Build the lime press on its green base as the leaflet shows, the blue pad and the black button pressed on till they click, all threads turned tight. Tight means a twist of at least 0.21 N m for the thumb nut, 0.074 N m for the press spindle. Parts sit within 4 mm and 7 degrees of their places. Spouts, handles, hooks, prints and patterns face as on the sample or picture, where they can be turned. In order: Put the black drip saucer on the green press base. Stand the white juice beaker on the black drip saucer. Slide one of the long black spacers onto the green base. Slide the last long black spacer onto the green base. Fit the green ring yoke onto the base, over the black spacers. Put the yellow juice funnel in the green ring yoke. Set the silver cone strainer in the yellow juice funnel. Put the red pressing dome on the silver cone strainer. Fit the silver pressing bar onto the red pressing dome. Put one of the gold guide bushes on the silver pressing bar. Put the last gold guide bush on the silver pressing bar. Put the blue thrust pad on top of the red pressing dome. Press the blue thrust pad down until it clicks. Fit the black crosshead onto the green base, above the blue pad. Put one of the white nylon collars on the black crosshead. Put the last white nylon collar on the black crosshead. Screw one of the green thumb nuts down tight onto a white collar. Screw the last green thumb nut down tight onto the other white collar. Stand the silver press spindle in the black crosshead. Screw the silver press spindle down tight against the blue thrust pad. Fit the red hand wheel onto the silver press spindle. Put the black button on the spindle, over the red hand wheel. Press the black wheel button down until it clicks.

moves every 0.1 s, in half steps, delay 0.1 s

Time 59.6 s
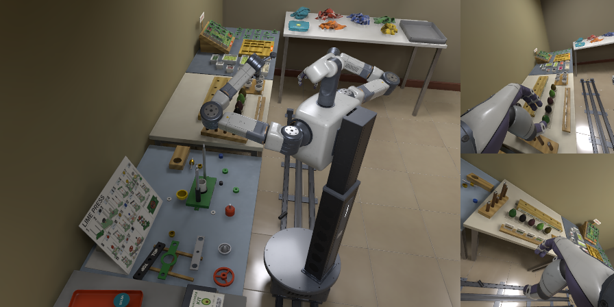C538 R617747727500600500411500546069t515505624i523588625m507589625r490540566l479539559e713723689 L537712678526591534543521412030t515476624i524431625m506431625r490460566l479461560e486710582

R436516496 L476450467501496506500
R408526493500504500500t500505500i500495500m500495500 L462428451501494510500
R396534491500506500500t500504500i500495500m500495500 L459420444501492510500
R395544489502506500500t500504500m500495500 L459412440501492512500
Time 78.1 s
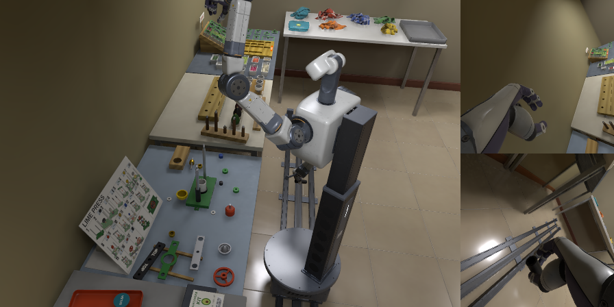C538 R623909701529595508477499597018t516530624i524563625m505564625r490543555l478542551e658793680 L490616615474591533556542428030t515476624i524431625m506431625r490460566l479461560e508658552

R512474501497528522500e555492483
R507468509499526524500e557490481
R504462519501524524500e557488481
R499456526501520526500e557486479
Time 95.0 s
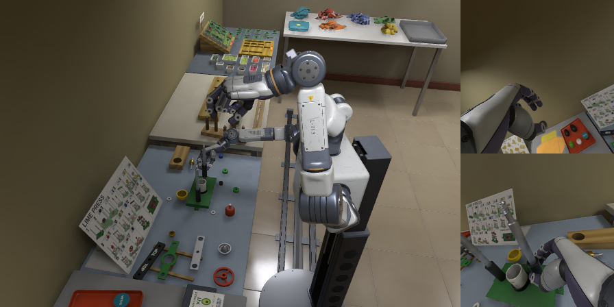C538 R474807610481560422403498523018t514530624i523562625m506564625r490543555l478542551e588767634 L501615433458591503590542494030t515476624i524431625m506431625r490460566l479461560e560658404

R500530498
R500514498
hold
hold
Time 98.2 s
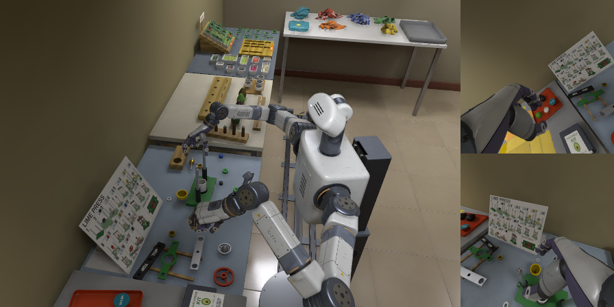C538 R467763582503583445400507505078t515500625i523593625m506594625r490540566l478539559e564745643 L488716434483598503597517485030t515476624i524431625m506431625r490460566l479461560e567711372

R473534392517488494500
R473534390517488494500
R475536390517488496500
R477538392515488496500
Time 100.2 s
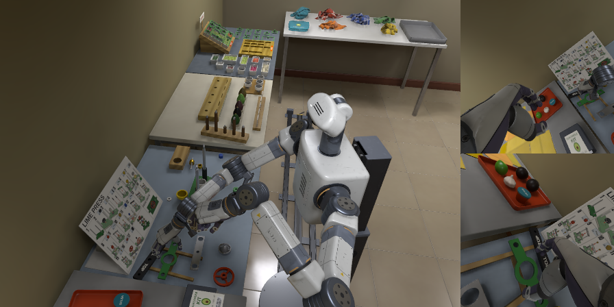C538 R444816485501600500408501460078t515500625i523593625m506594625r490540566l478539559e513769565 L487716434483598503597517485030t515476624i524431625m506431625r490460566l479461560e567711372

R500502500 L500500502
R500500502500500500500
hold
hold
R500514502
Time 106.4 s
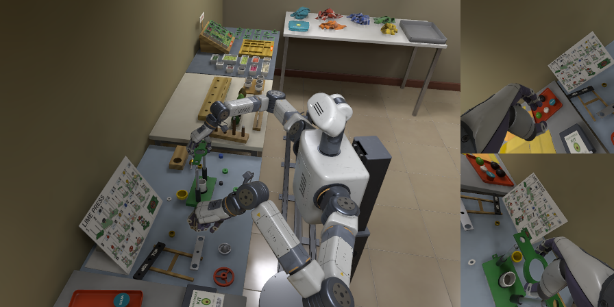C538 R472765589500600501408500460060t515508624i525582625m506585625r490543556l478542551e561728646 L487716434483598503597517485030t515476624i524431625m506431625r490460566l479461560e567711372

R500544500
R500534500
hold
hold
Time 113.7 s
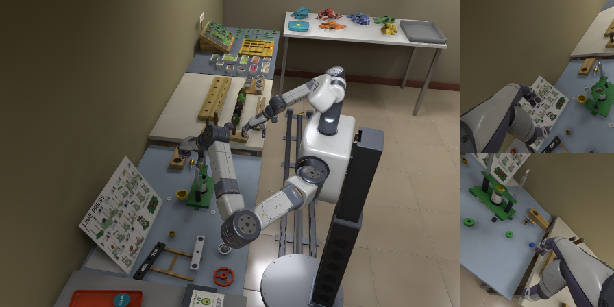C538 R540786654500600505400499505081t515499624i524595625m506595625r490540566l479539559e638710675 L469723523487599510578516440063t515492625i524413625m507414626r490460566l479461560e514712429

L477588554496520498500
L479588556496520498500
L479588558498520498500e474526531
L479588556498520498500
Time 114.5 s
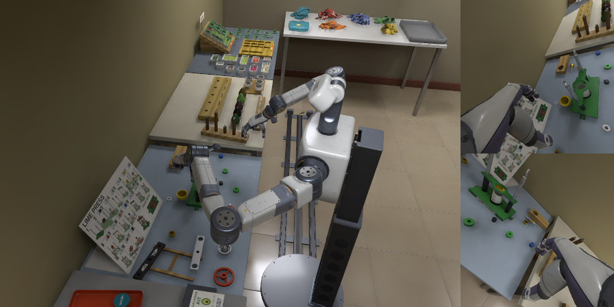C538 R539786654500600505400500505081t515499624i524595625m506595625r490540566l479539559e638710675 L460757544494600507559509420082t515502624i524405625m506405625r490460566l479461560e503725443

L479586556498520498500
L479588554496520498500e477530558
L479586554496520500500
L479586556496520500500
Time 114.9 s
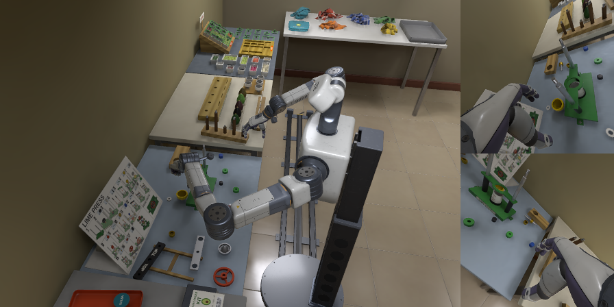C538 R539786654500600505400500505081t515499624i524595625m506595625r490540566l479539559e638710675 L456776556498600505547506412082t515502624i524405625m506405625r490460566l479461560e497733455

L479588558496520500500
L479588556496520500500
L479588554496520500500
L479584552496520500500
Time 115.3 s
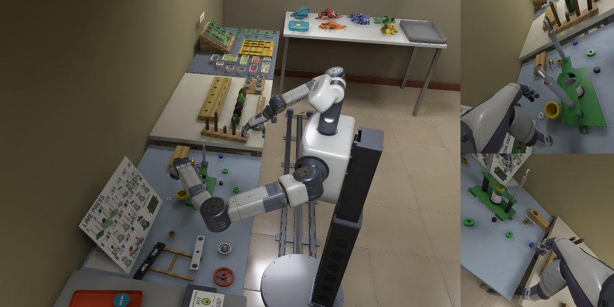C538 R539786654500600505400500505081t515499624i524595625m506595625r490540566l479539559e638710675 L451797569499600502532502405082t515502624i524405625m506405625r490460566l479461560e494741470

L484572546498516500500
L487556537498512500500
L493532521
hold
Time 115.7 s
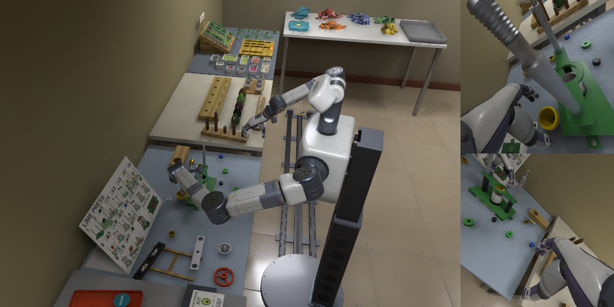C538 R539786654500600505400500505081t515499624i524595625m506595625r490540566l479539559e638710675 L448811578501600500521500402082t515502624i524405625m506405625r490460566l479461560e495749486

hold
L500500498
L498504500500502500500t500494500i500507500m500505500
L500520500
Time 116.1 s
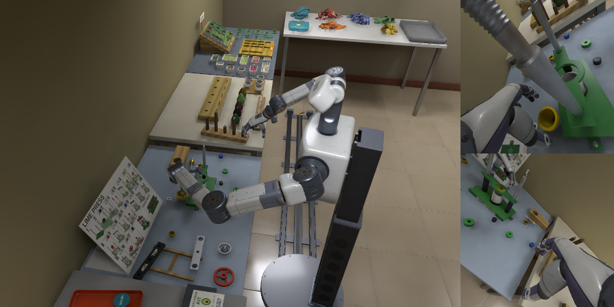C538 R540786654500600505400500505081t515499624i524595625m506595625r490540566l479539559e638710675 L448811578500600500521500402082t515502624i524405625m506405625r490460566l479461560e495750487

L502536500i500507500m500505500e505510507
L500540498t500495500i500507500m500505500
L498532498t500495500i500507500m500505500
L500526500t500495500i500506500m500505500
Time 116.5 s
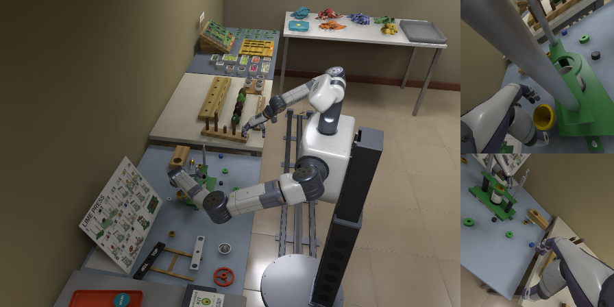C538 R539786654500600505400500505081t515499624i524595625m506595625r490540566l479539559e638710675 L448818578500600500520500402066t515495624i524415625m506412625r490460566l479461560e496752489

L500520500t500495500i500506500m500505500
L500512500t500495500i500505500m500505500
Lt500495500i500505500m500505500
Lt500496500i500505500m500505500
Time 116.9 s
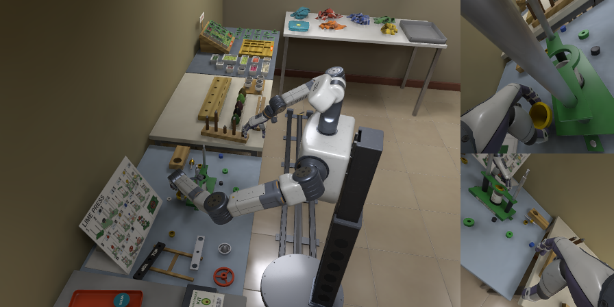C538 R539786654500600505400500505081t515499624i524595625m506595625r490540566l479539559e638710675 L448822578500600500520500402054t515489624i524422625m506418626r490460566l479461560e497754490

Lt500501500i499500500m500505500
Lm500505500
Lt500498500i499500500m500501500
Lt501489500i500504500m500502499r500500499l500500499
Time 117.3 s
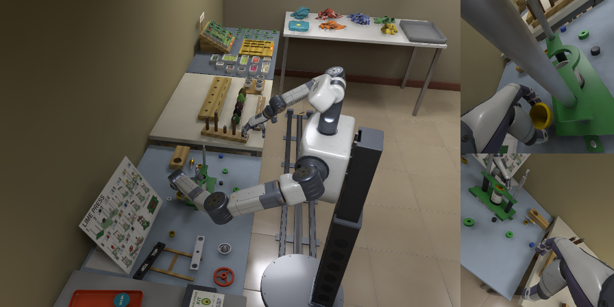C538 R539786654500600505400500505081t515499624i524595625m506595625r490540566l479539559e638710675 L448822578500600500520500402053t515490624i523422625m506423626r490460566l479461560e497754490

Lt501482498i500508499m500505498r500500497l500500497
Lt501479497i500510499m500509497l501500497
Lt501481497r500500497
L500498500t501481497i499511498m500511497r500500497l501499498
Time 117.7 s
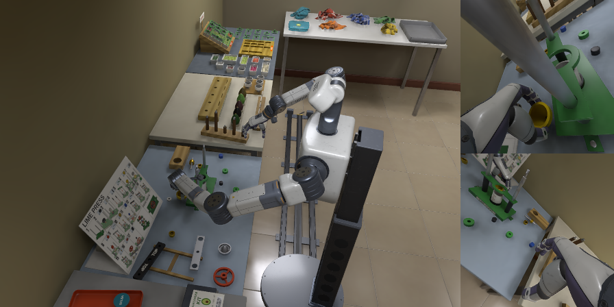C538 R539786654500600505400500505081t515499624i524595625m506595625r490540566l479539559e638710675 L448822578500600500520500402049t515486624i524423625m506422625r490460563l479461557e497754490

L500484500l501500498
L500466502r500500497l500500498
L500440504500492500500m499510498r500500497l500500498
L501422508500484500500
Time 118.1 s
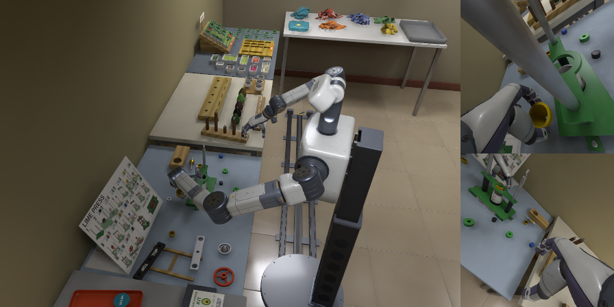C538 R539786654500600505400500505081t515499624i524595625m506595625r490540566l479539559e638710675 L448817578500600500521500402049t515487624i524424625m507423625r490460560l479461554e496752489

L504428517500474500500t501480497r500499497l500499498
L507448525500466498500e488464499
L512450532500462500500e489464505
L517438538500460500500i499510499r499499499l500499499e488460515
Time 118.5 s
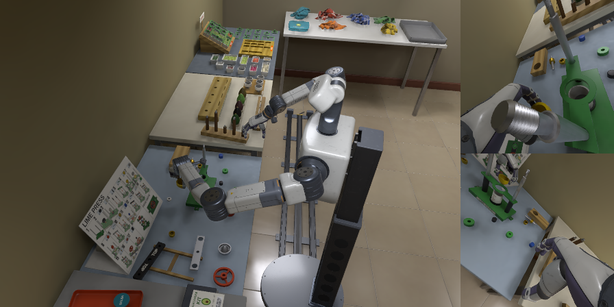C538 R540786654500600505400500505081t515499624i524595625m506595625r490540566l479539559e638710675 L449803582500600500540500408049t515487624i524424625m506423625r490459557l479460552e493745487

L527430544500460500500
L533430542498460500500
L542446533500460500500r500498499l500499499
L550472520500460500500
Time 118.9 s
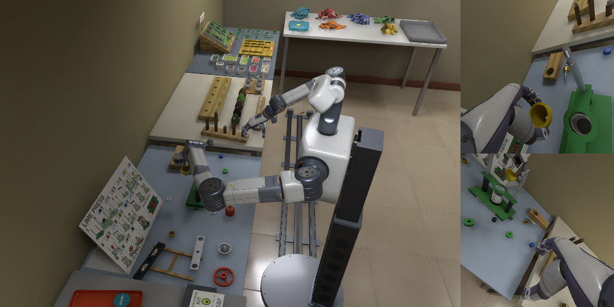C538 R540786654500600505400500505081t515499624i524595625m506595625r490540566l479539559e639710675 L455789591500600499564500424049t515487624i524424625m506423625r490458556l478459551e491737491

L558500507500460500500
L560516501500462500500
L555528495500466498500
L545528494500474498500
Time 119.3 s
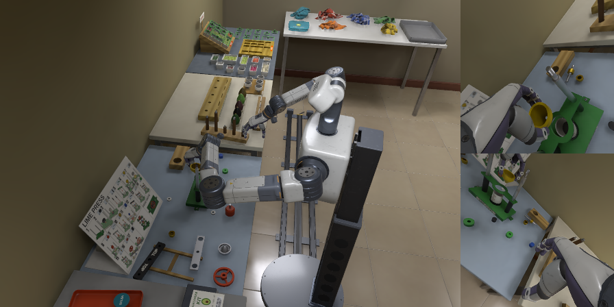C538 R539786654500600505400500505081t515499624i524595625m506595625r490540566l479539559e639710675 L467789592499600500583500444049t515487624i524424625m506423625r490457556l478458551e491737494

L525518495500484500500
hold
L500500500
hold
L500500500
L498508500501500494500e500498498
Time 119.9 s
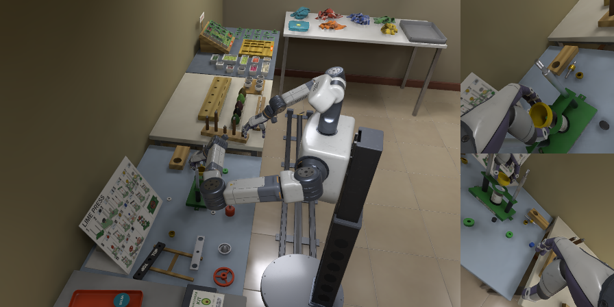C538 R539786654500600505400500505081t515499624i524595625m506595625r490540566l479539559e639710675 L471792591500600500588500453049t515487624i524424625m506423625r490457556l478458551e492741495

L498520502503500488500e500502498
L498534502
L500542500
L500536500
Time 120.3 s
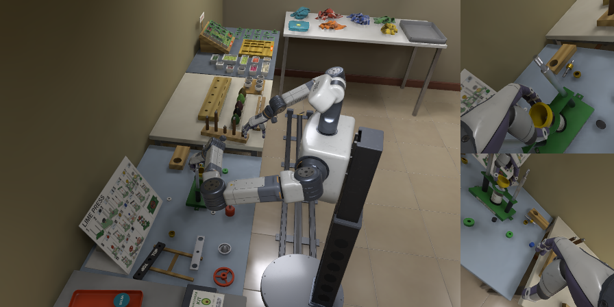C538 R540786654500600505400500505081t515499624i524595625m506595625r490540566l479539559e639710675 L471796591505600501588496453049t515487624i524424625m506423625r490457556l478458551e493742495

L500524500
L500510500
L500504500
L500504500
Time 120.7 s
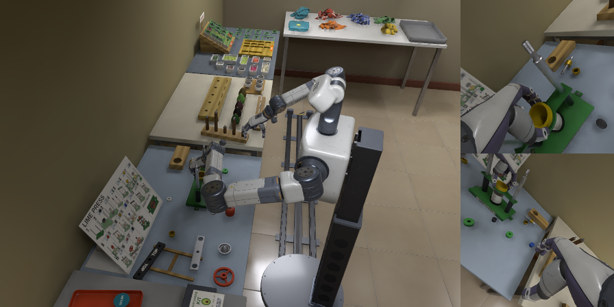C538 R540786654500600505400500505081t515499624i524595625m506595625r490540566l479539559e639710675 L471801592505600502588497453049t515487624i524424625m506423625r490457556l478458551e493744495

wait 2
L500502500t500490499i499505499m500505499
L500500500t500499500i500500501m500501500
Lt500502500i500498500m500498500
Lt500504500i500496500m500495500
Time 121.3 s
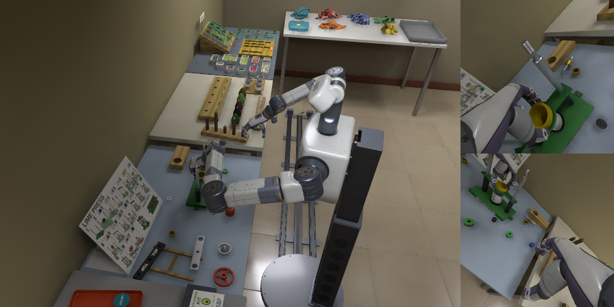C538 R540786654500600505400500505081t515499624i524595625m506595625r490540566l479539559e639710675 L471801592505600501588497453051t515489624i524423626m506423625r490457556l478458551e493744495

Lt500509500i500488499m500488500r500501502l500501501
L502496498t500515500i500483500m500480500r500504504l501503503
L511476495498504500500t500510500m500485500r500501505l500502504
L524456489498510504500m500494500r500501503l501502506
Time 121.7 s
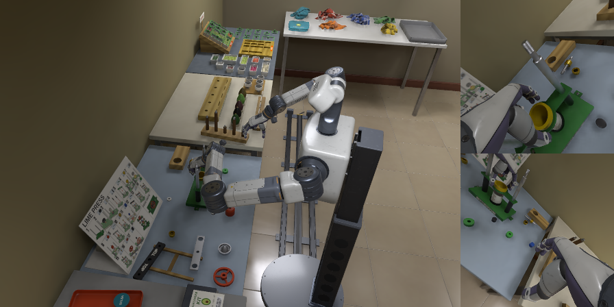C538 R539786654500600505400500505081t515499624i524595625m506595625r490540566l479539559e639710675 L471801591505600501588496453078t515500625i524408626m506407626r490459558l478460553e493744495

L556460475497520508500i500499500r500499505
L586478456495530511500t500499500l501500504e496486453
L594494439495536511500l500500502e498488435
L584502426497536510500r500500502l500500502e504494422
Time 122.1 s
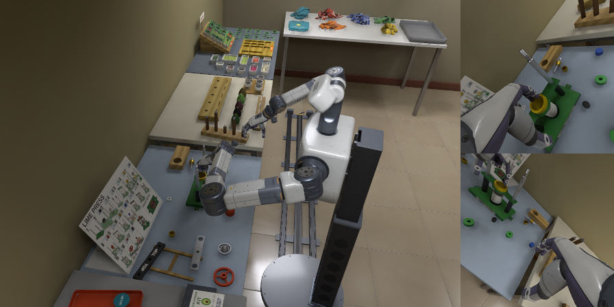C538 R539786654500600505400499505081t515499624i524595625m506595625r490540566l479539559e639710675 L484794585498600498579500439082t515502624i524405626m506404625r490459564l479461558e492741489

L562512409499534506500e513498399
L539520396500530500500r500501501e523498380
L520528392502526496500r500501501e532488371
L508532390503522494500
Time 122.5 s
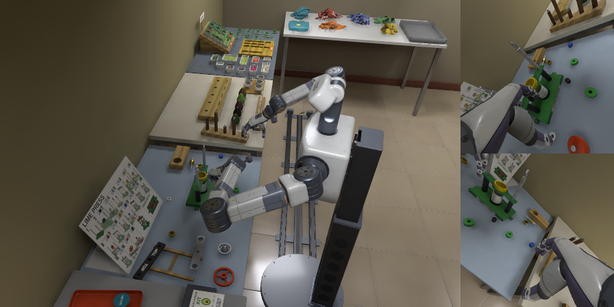C538 R539786654500600505400499505081t515499624i524595625m506595625r490540566l479539559e638710675 L496797565494600499562503422082t515501624i524405626m506404625r490459565l478461560e494740468

L499530391503520494500
L500532389501520494500
L504534390501522494500
L508532390500522496500
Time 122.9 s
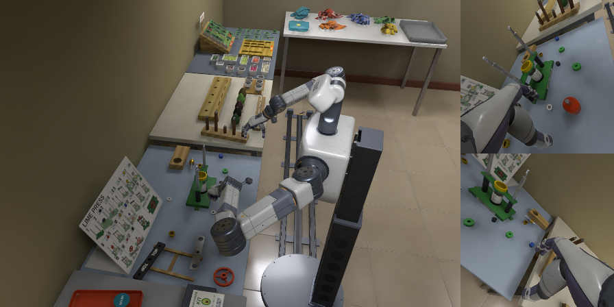C538 R539786654500600505400499505081t515499624i524595625m506595625r490540566l479539559e639710675 L496803545497600501552502414082t515501624i524405626m506404625r490460566l478461560e505736442

L512532391499524496500
L513532393498524498500
L515532393498524498500
L517530395498524500500
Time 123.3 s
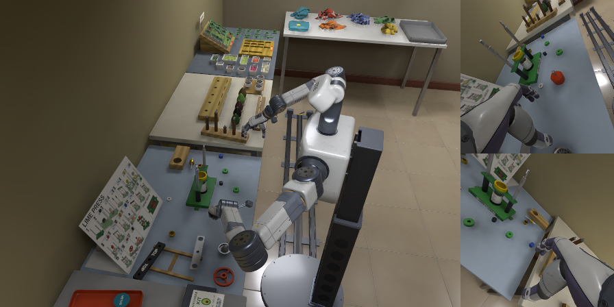C538 R539786654500600505400499505081t515499624i524595625m506595625r490540566l479539559e639710675 L499810519500600501535501406082t515501624i524405626m506404625r490460566l478461560e520730424

L515526409498522500500
L513520429500518500500
L507512461500512500500
hold
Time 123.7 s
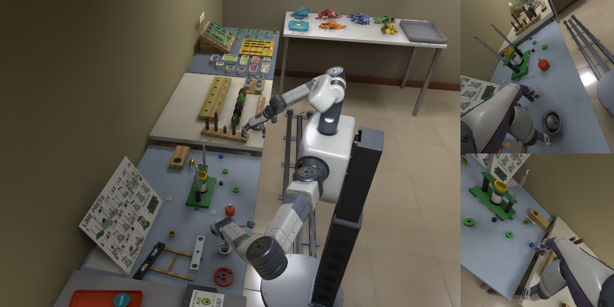C538 R540786654500600505400499505081t515499624i524595625m506595625r490540566l479539559e638710675 L502815502500600501522501402082t515501624i524405626m506404625r490460566l478461560e533725414

hold
hold
L500522500t500495500i500504500m500505500
L502544500
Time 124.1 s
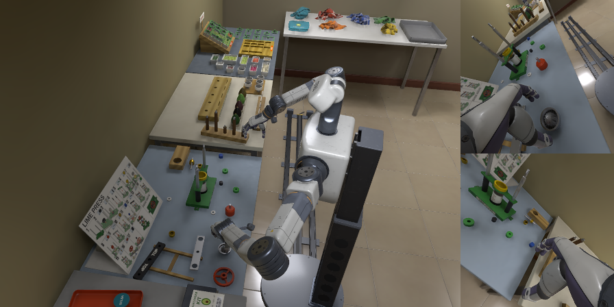C538 R539786654500600505400500505081t515499624i524595625m506595625r490540566l479539559e638710675 L502815501500600500520500402082t515501624i524405626m506404625r490460566l478461560e534725414

L502552500i500504500m500505500e472510517
L500544500t500496500i500504500m500505500
L500532500t500496500m500505500
L502524500t500496500i500504500m500505500
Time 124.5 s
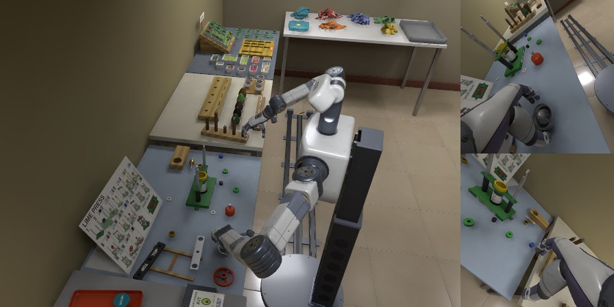C538 R539786654500600505400500505081t515499624i524595625m506595625r490540566l479539559e638710675 L502825501500600500520500402071t515496624i524410626m506410625r490460566l478461560e529727417

L500514498t500496500i500504500m500505500
Lt500496500i500504500m500505500
Lt500496500i500504500m500505500
Lt500496500i500504500m500505500
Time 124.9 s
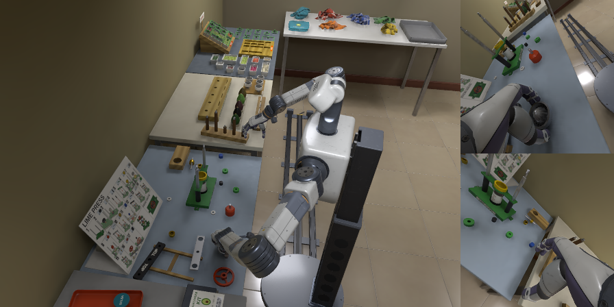C538 R539786654500600505400500505081t515499624i524595625m506595625r490540566l479539559e638710675 L502828501500600500520500402059t515491624i524415626m506418626r490460566l478461560e528728418

Lt500496500i500504500m500505500
Lt500496500i500505500m500505500
Lt500501500i500505500m501500500
Li500505500
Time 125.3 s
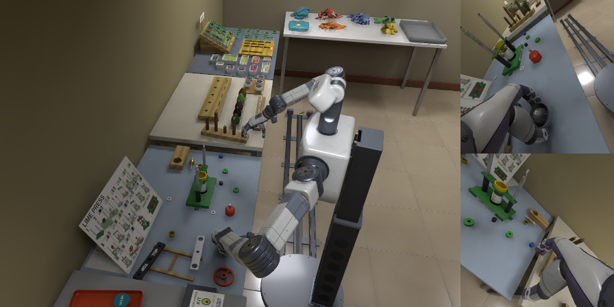C538 R539786654500600505400500505081t515499624i524595625m506595625r490540566l479539559e638710675 L502828501500600500520500402052t515488625i524421626m506422626r490460566l478461560e528728418

Lt500497500i500501500m500502499
Lt501488499i499503499m500506498r500500498l501500498
Lt501480498i499506499m500510498r500500497l501500497
Lt501480497i499509499m500510498
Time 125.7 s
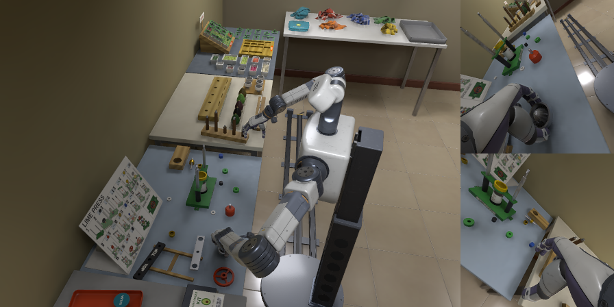C538 R539786654500600505400500505081t515499624i524595625m506595625r490540566l479539559e638710675 L502828501500600500520500402051t515488624i524422625m506422625r490460565l479461559e528728418

Lt501480497i499510499m500511498r500500497l501500497
Lr500500497
Ll501500498
Lr500500497l500500498
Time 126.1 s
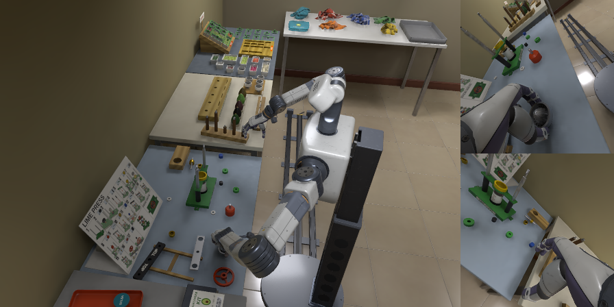C538 R539786654500600505400500505081t515499624i524595625m506595625r490540566l479539559e638710675 L502828501500600500520500402049t515487624i524422626m506423625r490460561l479461555e528728418

hold
Lr500499497l500500498
hold
L500498500
L500484500r499499499l500499499
L500466502
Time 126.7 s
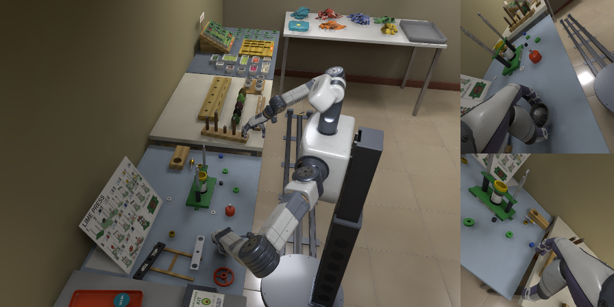C538 R539786654500600505400500505081t515499624i524595625m506595625r490540566l479539559e638710675 L502828501500600500520500402049t515487624i524422626m506423625r490459558l479461553e528728418

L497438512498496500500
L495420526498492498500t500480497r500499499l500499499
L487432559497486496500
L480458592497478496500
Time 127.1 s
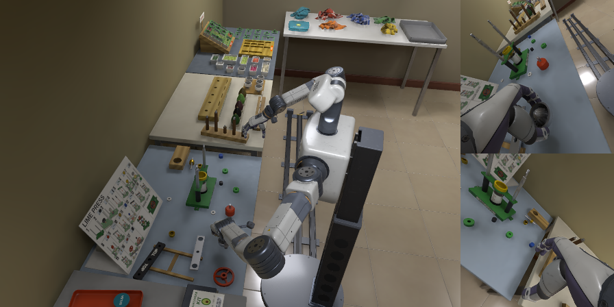C538 R540786654500600505400499505081t515499624i524595625m506595625r490540566l479539559e638710675 L501814505501600499524499403049t515487624i524422626m506423625r490458557l478459552e531726415

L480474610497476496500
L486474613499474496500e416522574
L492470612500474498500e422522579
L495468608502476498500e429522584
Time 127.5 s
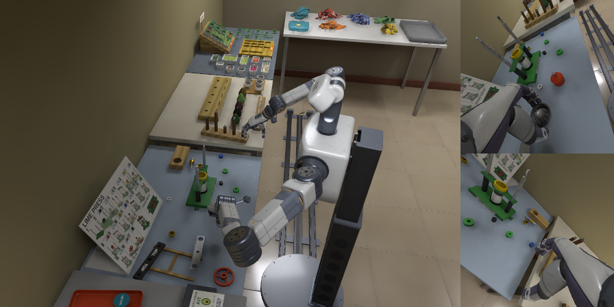C538 R539786654500600505400500505081t515499624i524595625m506595625r490540566l479539559e638710675 L498808527504600497540496408049t514487624i524422626m506423625r490458556l478459551e516729427

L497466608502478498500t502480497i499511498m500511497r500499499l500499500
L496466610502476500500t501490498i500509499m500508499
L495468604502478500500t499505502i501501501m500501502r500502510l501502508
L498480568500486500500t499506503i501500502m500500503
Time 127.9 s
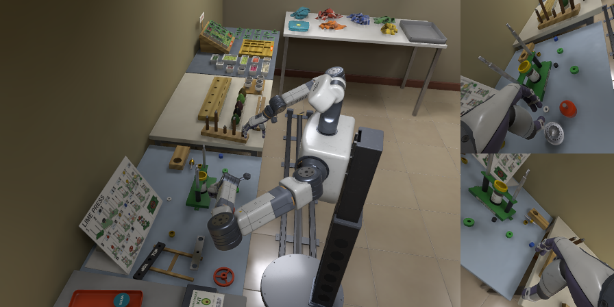C538 R539786654500600505400500505081t515499624i524595625m506595625r490540566l479539559e638710675 L497801550505600499555497416014t516465621i523436624m506436623r490457556l478458551e502734446

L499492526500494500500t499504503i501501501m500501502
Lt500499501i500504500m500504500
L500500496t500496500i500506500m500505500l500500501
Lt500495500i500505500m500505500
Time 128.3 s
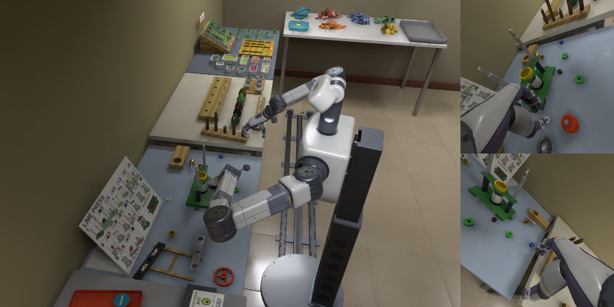C538 R540786654500600505400499505081t515499624i524595625m506595625r490540566l479539559e638710675 L497799556505600500559497419017t515470624i524437625m506438625r490460566l479461559e498736455

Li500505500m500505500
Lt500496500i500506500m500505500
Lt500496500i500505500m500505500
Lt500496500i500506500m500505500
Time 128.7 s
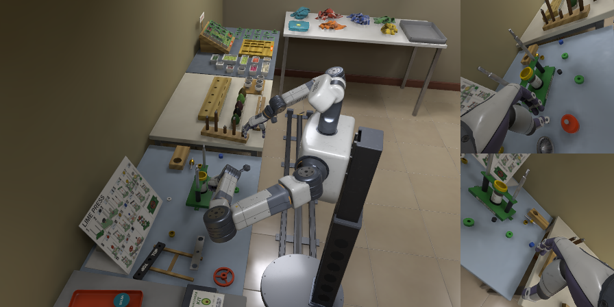C538 R539786654500600505400500505081t515499624i524595625m506595625r490540566l479539559e638710675 L497799556505600500558497419006t515465624i524444626m506444625r490460566l479461560e498736454

L499502496t500506500i500497500m500492500
L493518479500496502500t500519500i500483500m500479500
L485536458500492504500t500530500i501469500m500470500
L478554437500490504500t500532500i501465500m500470500
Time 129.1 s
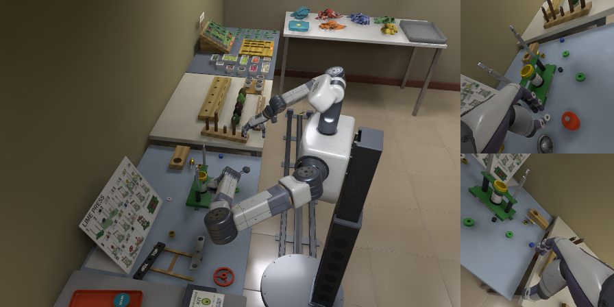C538 R539786654500600505400500505081t515499624i524595625m506595625r490540566l479539559e639710675 L496801555505600500559497419015t515469625i524441626m507438625r490460566l479461560e499736453

L475562426501490506500i499475500m500478500
L476556431501490506500i499487499
L482542447500492504500
L491522473
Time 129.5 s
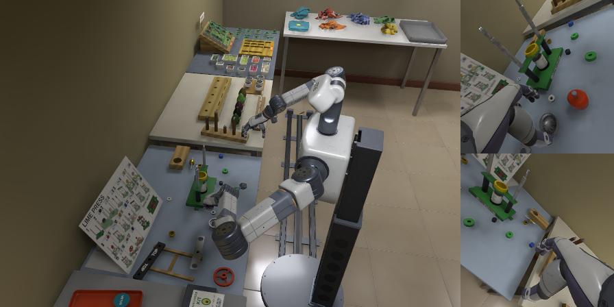C538 R539786654500600505400499505081t515499624i524595625m506595625r490540566l479539559e638710675 L491813539501600500566500425080t515501625i524406626m507406626r490460566l479461560e507740442

L497508492
hold
hold
L500522502t500496500i500505500m500505500e497508508
